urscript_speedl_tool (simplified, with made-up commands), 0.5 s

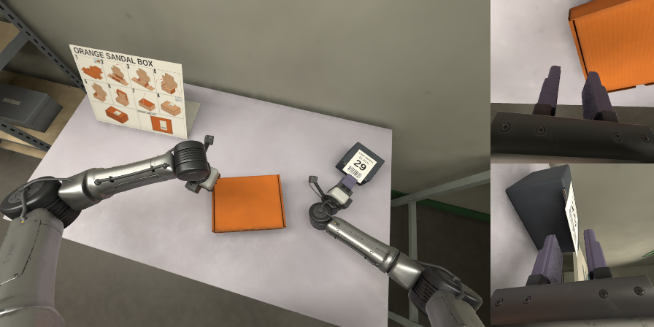R 372 727 214, 69 4 72, 3 -100 3, 30. L -123 614 177, 0 100 0, 92 0 -40, 30. Base. Head 0 69. Camera 802, 0 93 36, 100 0 0

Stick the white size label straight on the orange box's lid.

right: speedl(in_tool([0.000, 0.001, 0.045, -0.01, 0.02, 0.00]), a=5)
right: rq_move(201)
left: speedl(in_tool([0.000, 0.000, 0.000, 0.00, 0.00, 0.00]), a=5)
left: rq_move(174)
set_base([0.000, 0.000, 0.000])
set_head([0.00, 0.00])
